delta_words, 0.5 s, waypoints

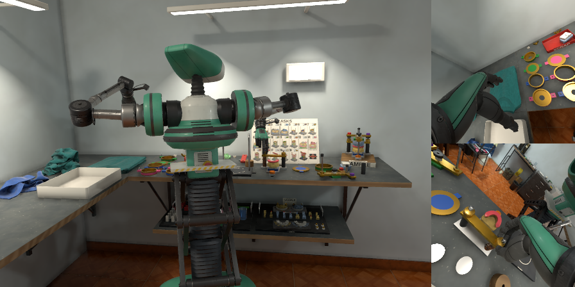R 274 417 1886, -1 100 0, -2 0 -100, 16, tips 16 31 124, 25 63 125, 6 62 125, -10 43 56, -22 42 51. L -464 188 1811, -1 100 -1, 16 0 -99, 96, tips 15 12 123, 21 -106 124, 4 -106 125, -13 -107 122, -28 -104 102. Base. Camera 523, -1 19 98, 100 3 0

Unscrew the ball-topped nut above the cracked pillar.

R right 1 up 4 away 1 cw 27 open 5t500497500i500502500m500502500r500500500l501499500 L right 0 cw 1 tipright 1 B500501500
